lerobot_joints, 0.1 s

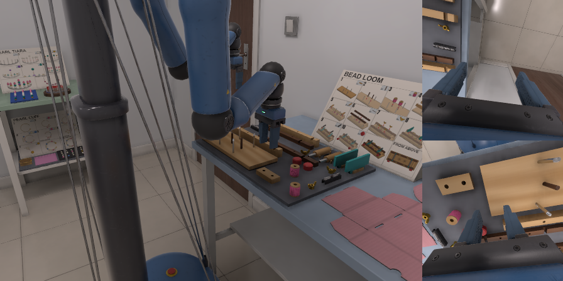R joints -24 -4 110 0 -105 25, 378 -80 95, 0 1 -100, 1 100 1, 42. L joints 18 21 94 0 -115 -18, 528 359 186, 0 0 -100, 0 100 0, 94. Torso joints 747. Base. Camera -270 -829 515, 46 80 -39, 86 -51 -2
{"right_j1.pos": -24.3, "right_j2.pos": -4.3, "right_j3.pos": 110.2, "right_j4.pos": 0.4, "right_j5.pos": -105.5, "right_j6.pos": 24.9, "right_grip.pos": 44, "left_j1.pos": 17.8, "left_j2.pos": 21.4, "left_j3.pos": 93.9, "left_j4.pos": 0.0, "left_j5.pos": -115.1, "left_j6.pos": -17.8, "left_grip.pos": 100, "t1.pos": 747.1, "forward.pos": 0.0, "left.pos": 0.0, "turn_left.pos": 0.0}

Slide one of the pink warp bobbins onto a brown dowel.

{"right_j1.pos": -15.8, "right_j2.pos": -5.8, "right_j3.pos": 110.1, "right_j4.pos": 0.0, "right_j5.pos": -103.9, "right_j6.pos": 16.2, "right_grip.pos": 44, "left_j1.pos": 17.8, "left_j2.pos": 21.4, "left_j3.pos": 93.8, "left_j4.pos": 0.0, "left_j5.pos": -115.1, "left_j6.pos": -17.8, "left_grip.pos": 100, "t1.pos": 747.1, "forward.pos": -0.1, "left.pos": -0.1, "turn_left.pos": 0.0}
